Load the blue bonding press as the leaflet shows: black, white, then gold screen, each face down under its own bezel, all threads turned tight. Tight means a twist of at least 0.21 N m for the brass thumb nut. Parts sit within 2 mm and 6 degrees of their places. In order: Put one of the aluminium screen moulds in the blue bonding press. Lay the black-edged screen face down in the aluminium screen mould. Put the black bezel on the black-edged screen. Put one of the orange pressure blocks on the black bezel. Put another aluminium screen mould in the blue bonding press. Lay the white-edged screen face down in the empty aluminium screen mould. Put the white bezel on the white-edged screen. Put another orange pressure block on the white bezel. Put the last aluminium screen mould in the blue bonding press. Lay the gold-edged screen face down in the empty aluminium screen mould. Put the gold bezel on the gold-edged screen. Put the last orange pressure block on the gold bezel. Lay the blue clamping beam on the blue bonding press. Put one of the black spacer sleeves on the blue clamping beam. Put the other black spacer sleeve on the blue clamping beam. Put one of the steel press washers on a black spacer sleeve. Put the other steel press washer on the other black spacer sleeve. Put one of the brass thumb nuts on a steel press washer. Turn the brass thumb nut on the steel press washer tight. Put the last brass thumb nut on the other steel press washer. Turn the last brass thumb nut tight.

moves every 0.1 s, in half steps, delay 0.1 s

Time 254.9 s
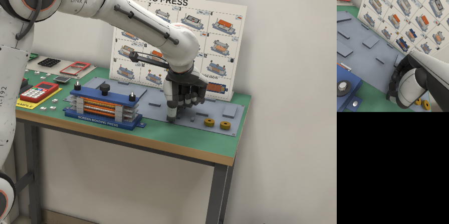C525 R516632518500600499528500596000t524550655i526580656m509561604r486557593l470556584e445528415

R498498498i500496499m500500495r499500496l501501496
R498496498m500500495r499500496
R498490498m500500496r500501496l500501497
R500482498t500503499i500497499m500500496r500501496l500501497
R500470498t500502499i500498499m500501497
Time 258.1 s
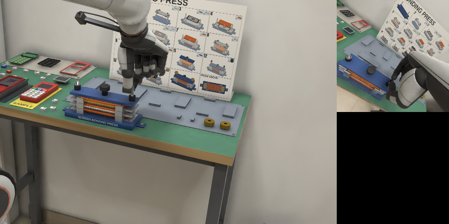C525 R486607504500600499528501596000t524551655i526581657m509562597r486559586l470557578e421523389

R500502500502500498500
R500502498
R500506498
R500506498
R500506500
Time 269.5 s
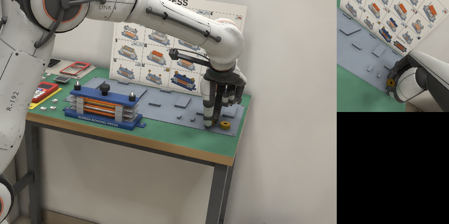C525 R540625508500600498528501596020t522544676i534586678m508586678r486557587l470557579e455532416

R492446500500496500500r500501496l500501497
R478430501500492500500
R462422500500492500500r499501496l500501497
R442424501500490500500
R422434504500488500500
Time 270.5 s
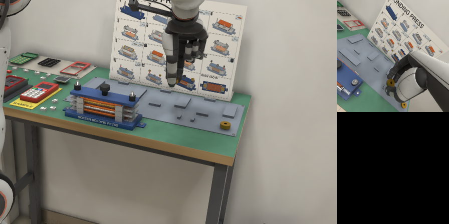C525 R512598510501600499513501599020t521544676i534586678m508585678r486560579l469559572e437525406

R394496505500488502500
R392498505500488502500
R394498505500488502500
R394498505500488502500
R392498505500486504500
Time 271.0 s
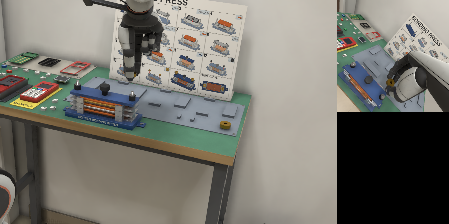C525 R481596513502600499501501600020t521544676i534586678m508585678r486560579l469559572e426523396

R396500505500486504500
R398500505500488502500
R408502505500490502500
R420504504500492504500
R446516503
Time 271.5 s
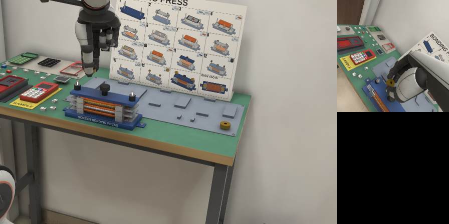C525 R453597515501600499490501599020t521544676i534586678m508585678r486560579l469559572e422523387

R466522502500498502500
R484520499
R496508500
hold
R502500498
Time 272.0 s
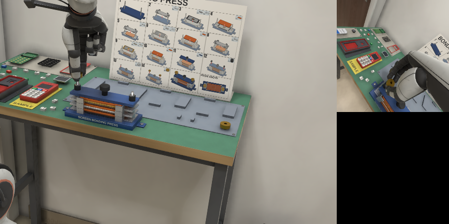C525 R447601515501600499489501599020t521544676i534586678m508585678r486560579l469559572e422523386

hold
hold
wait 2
Rt500518495r499501500
R502500500
hold
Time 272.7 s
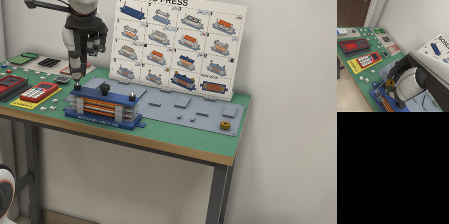C525 R447601515500600499488501599020t521544676i534586678m508586678r486560579l469559572e422523386

hold
hold
R500500496502500498500
R500502494504500496500
R500502496
R500502498
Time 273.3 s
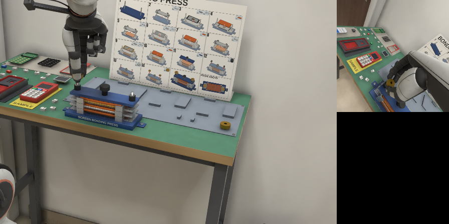C525 R447602515502600500489500599020t521544676i534586678m508586678r485561580l469559572e422524385

R500504500
R500506500
R500508498
R502510498
hold
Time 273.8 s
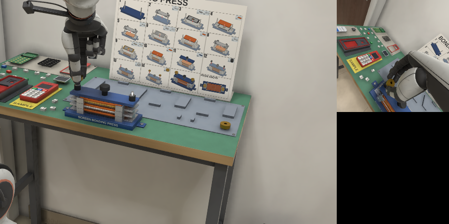C525 R447603515502600500488500599020t521544676i534586678m508586678r485561580l469559572e422524385

Rt502517495m500491496
hold
hold
R500500498500520500500
R500500498500540502500
R500500498500546502500
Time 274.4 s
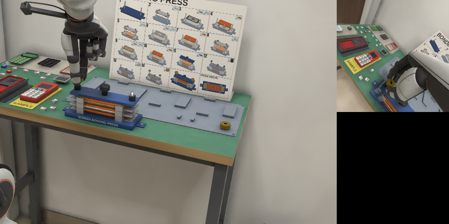C525 R447604515502600500498500600020t521544676i534585678m509586678r485561580l469559572e422524384

R500502498500546500500
R500500498502546498500
R500500498502548498500
R500502498500550500500
R500502498500548500500
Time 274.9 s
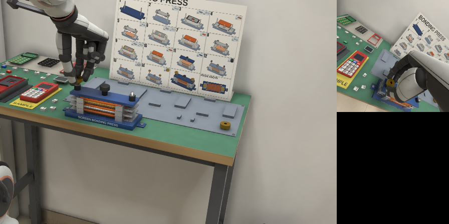C525 R447604515502600501542499591020t521544676i534586678m509586678r485561580l469559572e423524380

R500500498500546500500
R500500498500530500500
R500500498498512498500
hold
hold
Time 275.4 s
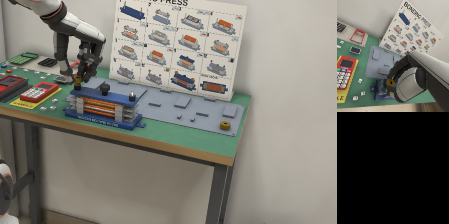C525 R447604515502600501565498576020t521545676i534586678m509586678r485561580l469559572e424524383

R502500498t502514497i498493498m500492497
Rt501505499i499497499m500497499
Rt500499500i500501500m500501500
Rm500501500
Rt500498500i500502500m500502500
Rt500498500i500502500m500502500
Rt500495500i500506500m500506500r500499501l500499501
Rt500490500i500511500m500512500r500500505l501498505
Rt500486500i500515500m500516500r500498505l501498504
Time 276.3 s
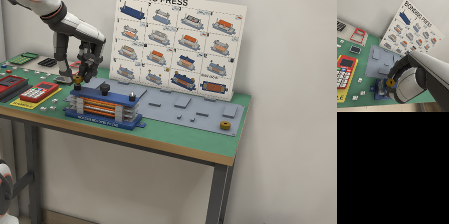C525 R447604515502600500565499576027t521541676i534589678m509589678r485561580l469559572e424524384

Ri500512500r500498510l501498508
Rt501495500l500499505
Rr500499507l500500504
Rl501500502
Rl501500502
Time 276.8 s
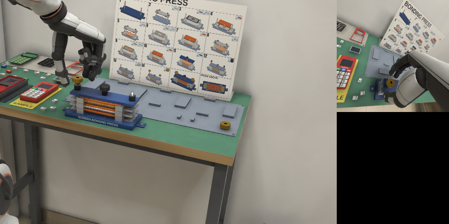C525 R447604515502600500565499576058t521527676i534606678m509606678r486558591l469556581e424524384

R502500500r500500501l501500502
R513500513500500504500l501500502
R524500531498500506500
R514500541l501499501
R498500542l500499501
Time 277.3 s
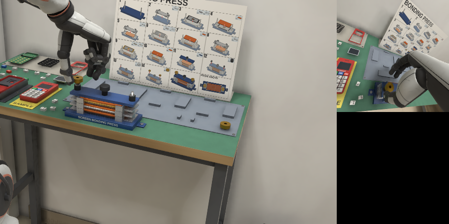C525 R450604519499600499565501576061t521524677i534606678m509606678r486557594l470556584e424523387

R502498542
R522498537t501508500
R539498520t499510500
R546498500t496510499
R539500476t492508499
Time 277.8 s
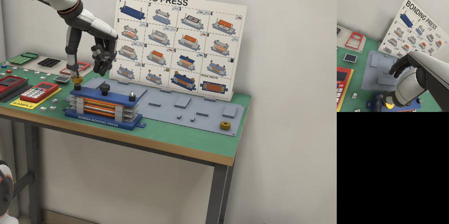C525 R453604528499600499565502576061t528524677i534606678m509606678r486557594l469555585e425523398

R526500459t489502499
R502500452t491497500
R480502457t494493501
R463502476t498490501
R456500496t502489501
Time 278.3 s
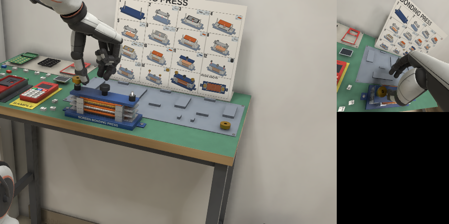C525 R456605519499600500565501576050t515535675i534606678m509606678r486557594l469555585e424523390

R461500518t506490501
R474500537t510495501
R498500542t511502501
R520500539t509508501
R537498522t505511500
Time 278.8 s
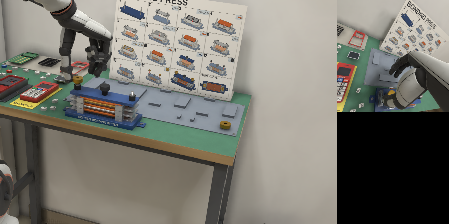C525 R450605526500600499565501576069t523516677i534606678m509606678r486557594l469555585e425523394

R546498500t500513499
R539500476t495511499
R526500459t492506499
R502500452t490499500
R480502457t490492501
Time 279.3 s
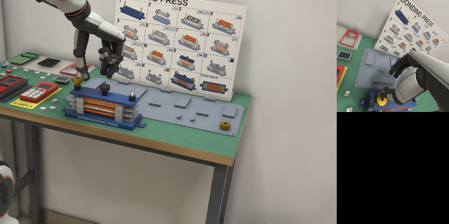C525 R459604523499600499565501576046t527539675i534606678m509606678r486557594l469555585e425523394

R463502474t492486502
R454504492t498483503
R464502500t504483502
Rt509489502
Rt509496501
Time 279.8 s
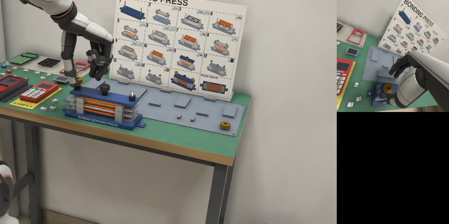C525 R451605519500600499565501576063t515522677i534606678m509606678r486557594l469555585e424523388

R500500500t506500500
R498500500t503505500
R495500516t500506500
R492500532500500498500t499505500
R504500540t500507499
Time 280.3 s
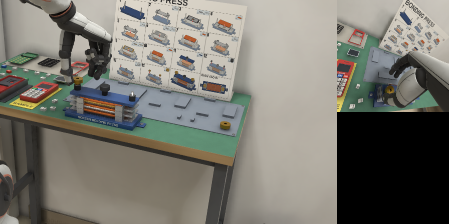C525 R450605521500600499565501576065t520520677i534606678m509606678r486557594l469555585e425523390

R522500537t501510499
R539498522500500500500t499511499
R546498500t496511499
R541500476t493507499
R528500459t491501499
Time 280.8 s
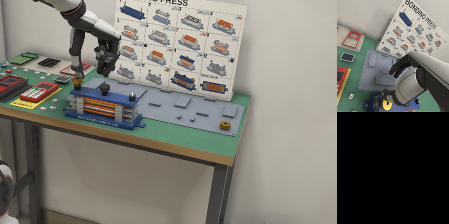C525 R456605527500600498565501576052t526533676i534606678m509606678r486557594l469555585e425523398

R502500454t493496500
R480500459t495493500
R463502476t498490501
R456502494t501489502
R468500502t506490502
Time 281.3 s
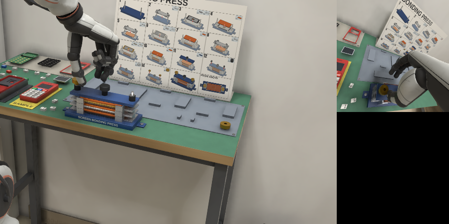C525 R454605518501600499565501576054t512531675i534606678m509606678r486557594l469555585e424523389

R486498503t510495501
Rt509499501
R498500500t508502500
R498500502t505504500
R495500514t503505500
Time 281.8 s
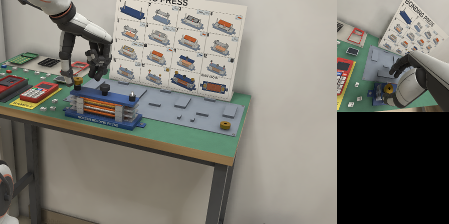C525 R451605519501600498565501576063t523522677i534606678m509606678r486557594l469555585e424523389

R489498529t501505500
R498498536t500506500
R512498535t500508499
R527500525t498507499
R537500512t497506499
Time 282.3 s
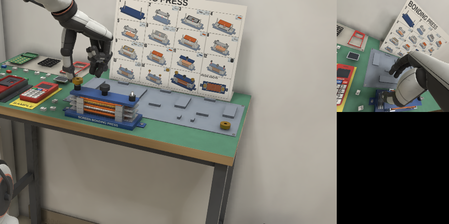C525 R451605527500600498565501576059t525526677i534606678m509606678r486557594l469555585e425523396

R540498496t496505499
R537500478t494502500
R524500467t494499500
R510500459t494495500
R492500460t495492501
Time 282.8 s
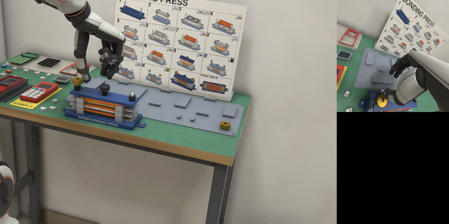C525 R459605524500600499565501576050t522535676i534606678m509606678r486557594l469555585e425523396

R478502463t497490501
R478502469t500489502
R485502475t503491501
R475500489t504495501
R460500502t503501500
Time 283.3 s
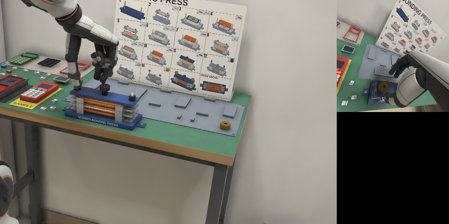C525 R454606516501600499565500576061t519524677i534606678m509606678r486557594l469555585e424523387

R466498508t502503500
hold
hold
hold
R501498520
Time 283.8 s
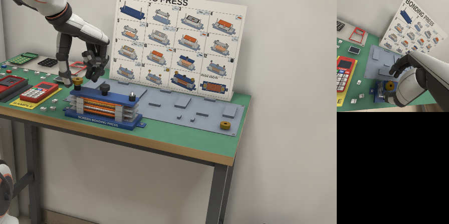C525 R449606517501600499565501576059t521526677i534606678m509606678r486557594l469555585e424523387

R502498542
R508500548
R516500539t501505499
R529500527t500508499
R537498512t498509499
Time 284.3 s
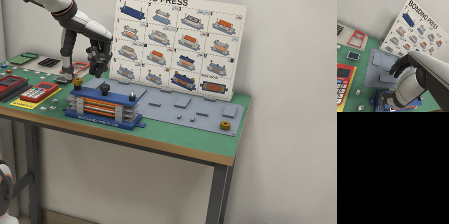C525 R450606526500600498565502576064t524521677i534606678m509606678r486557594l469555585e425523397

R540498494t495508499
R539498482t492505499
R533500484t490501500
R525500489t494497500
R517500475t500496501
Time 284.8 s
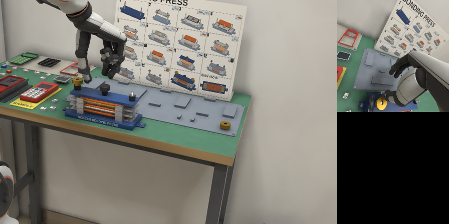C525 R460606526500600498565501576054t519531676i534606678m509606678r486557594l469555585e425523397

R504498456t502496501
R481498449t503497501
R462498458t502499500
R445498481
R442498501
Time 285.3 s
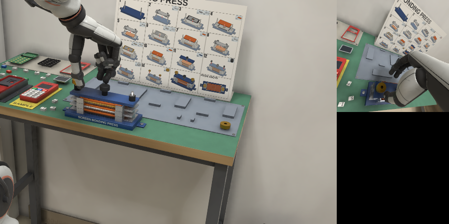C525 R457606517500600499565500576058t521527677i534606678m509606678r486557594l469555585e424523387

R464500508
R488500505
hold
hold
R494500492t500506500i500494500m500494500
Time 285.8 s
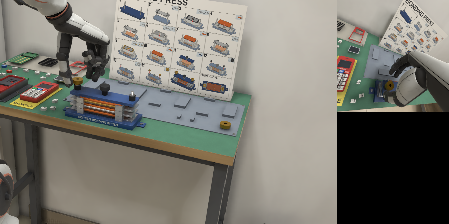C525 R449606517501600499565501576058t521527677i534606678m509606678r486557594l469555585e424523387

R489498487500496500500t500511500i500489500m500488500
R491498488500478500500t500511500i500488500m500488500
R498498496500458502500t500507499i499497500m500497499r500500499l501500499
R502500498500448502500t500499500i500499500m500498500r501500500l501500500
R502498498502448502500t500501500i500498500m500498500r501500500
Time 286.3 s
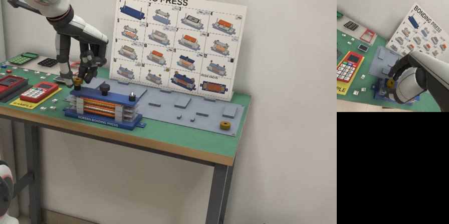C525 R447606515501600498547502588035t522539676i533595678m509595678r486557593l470555584e424524384

R502496500502452502500t501510498i500493499m500493498r500500498l500501498
R502498500500454502500t500502500i500498500m500499500r499500500l500500501
R502498500500454500500l500500501
R502498500502452502500
R502498500502450502500
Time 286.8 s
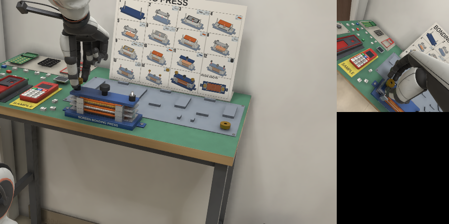C525 R447605515502600498503502600031t522540676i534592678m509593678r486557594l470555585e422524384

R502498502500452502500
R502498500500468502500
R502500500
hold
R500500498500500502500
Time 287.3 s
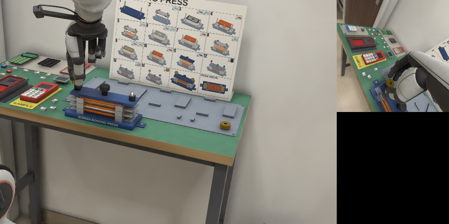C525 R448605515501600499475501597032t522540677i534593678m509593678r486557594l470556585e423523390

hold
hold
Rt500501500i500498500m500498500
Rt500505500i500495500m500495500
Ri500495500m500495500
R500498500t500504500i500495500m500494500
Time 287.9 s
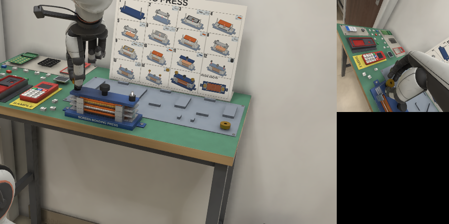C525 R447606515500600499475501597026t522542677i534589678m509589678r486557594l470556585e423523390

Rt500499500i500495500m500495500
Ri500494500m500494500
Ri500499500m500494500
Rt501511497i499496498m500497498r500500499l501500499
Rt502522494i498492497m499493496r500500496l501500496
Rt502527492i498489496m499491494
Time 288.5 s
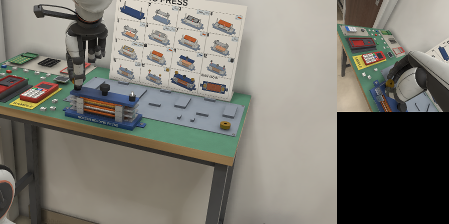C525 R447605516500600499475501597022t522541677i534585678m509583679r486557594l470556585e423523390

R502498498500502500500t502521494i498491497m500492496r500500496l501501496
R500498500500516500500t502522494i498489497m500491496r500500496l501501496
R500498500500536500500t502523493i498489496r500501496
R500498498500546500500t503525492i498488496m499490495r500501496l500501497
R502500498500548498500t504528491i497487495m499488494r500501496l500501497
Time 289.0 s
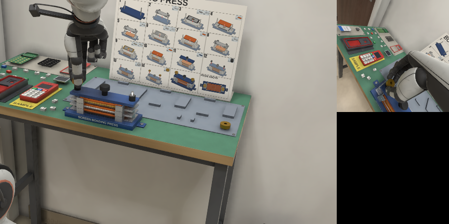C525 R447606515500600498488502599019t520544676i534584678m509583678r486557587l470557578e423523388

R502498500500546498500t505527491r500501496l500501497
R500498500500546498500r500501496l500501497
R500498500500548498500l500501497
R500498498500548498500r499502498l500501498
R500500498500550498500
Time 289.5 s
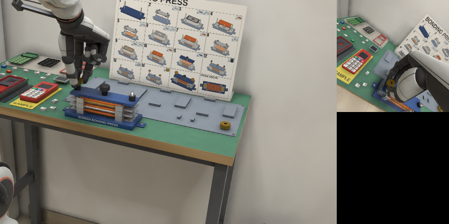C525 R447606515500600498527502596018t519544676i534584678m509584677r486558581l469558574e423524383

R502500500500554500500
R502498500500558500500t507526492r500502499
R502500500498566498500
R502500500498582498500t509527491
R500498498498568498500
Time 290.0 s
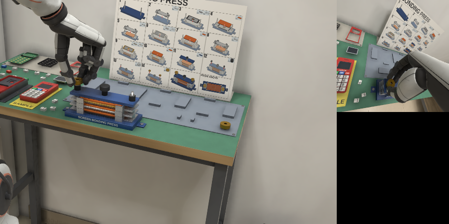C525 R447606515500600500575501566018t518544676i534584678m509584677r486561580l469559572e425523387

R500498498498532498500
Rt511527491
R502498498
Rt513527491m499486494
hold
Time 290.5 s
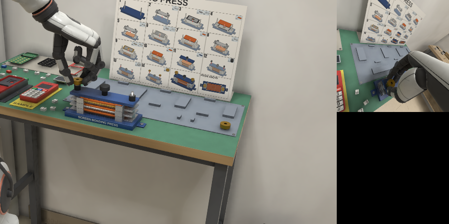C525 R447605516501600499591499541018t516545676i534584678m509584678r486561580l469559572e425523395

hold
hold
hold
R502498498500544502500t513527491
R502498498500582500500
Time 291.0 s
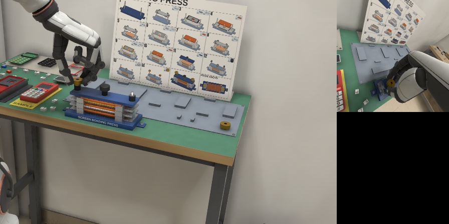C525 R447605515500600499593500538018t518545676i534584678m508584677r486561580l469559572e425523395

R500498500498566500500
R500500500498528500500
R502498498498508500500t515527491i497486495
hold
hold
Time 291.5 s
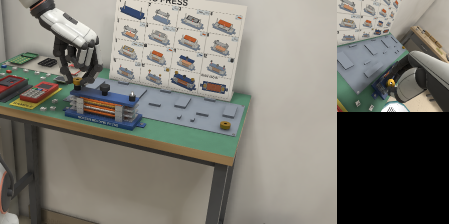C525 R447605515501600499600499501018t517545676i534584678m508584678r486561580l469559572e423524408

R502498498500544500500
R502498498500584500500t516528491
R500500504500568500500
Rt518528491i497485495m500491496
hold
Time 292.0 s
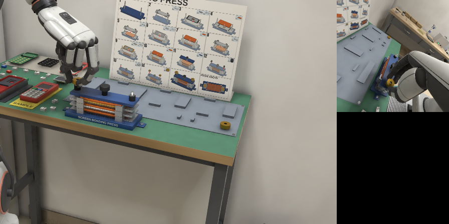C525 R447605515501600499592499462016t515545676i534584678m508581677r486561580l469559572e423527420

Rt520528491
R502498504500508500500
R502498504500540500500
R504498504500576500500t520527491i496484494
R504500504500568500500
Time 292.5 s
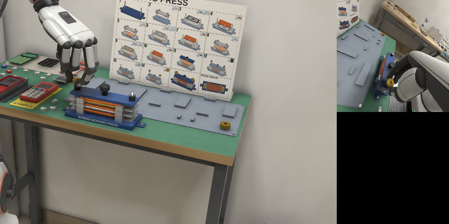C525 R447605515501600499583499445016t515546676i535584678m508582677r486561580l469559572e423529424

R504500504
R502500500500510502500
Rt510527491m500487494
hold
R502500500500528500500
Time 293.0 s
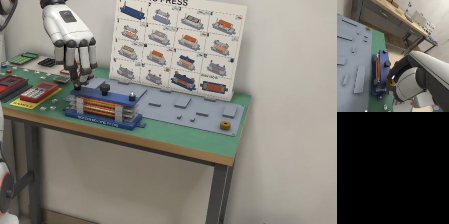C525 R447605515501600499569499428017t524545676i535583678m508584678r486561580l469559572e424532433

R502500498500564500500
R502500500500570500500
R500500500500542502500
Rt502522492i496488495m500483493
R496500496t500520492
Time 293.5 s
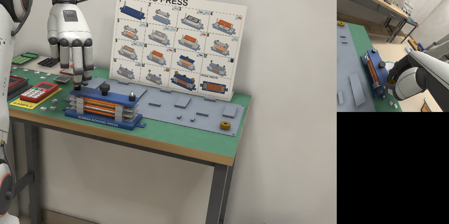C525 R448605516501600499537499407013t531549676i534580677m508587678r486561580l469559572e427537441

Rt499520492
R494500498500502500500
Rt498521493i497490496
Rm499485494
Rt499513497i498494498m500491497
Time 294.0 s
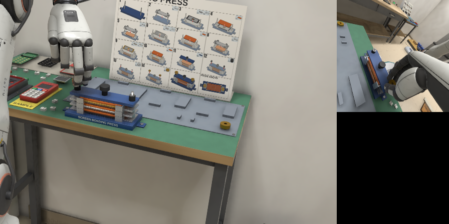C525 R448605516501600499536498407014t529548676i533581677m508587678r486561580l469559572e427537442

Rt500502499i500499499m500498499
Rt501499500i500501500m501500500
R494500496t500498500i500501500m500501500
Rt500498500i499501500m500501500
Rt500498500i499502500m500502500
Rt497494500i500507500m500505500r500498503l501498503
Rt495494501i499509500r500496505l500499505
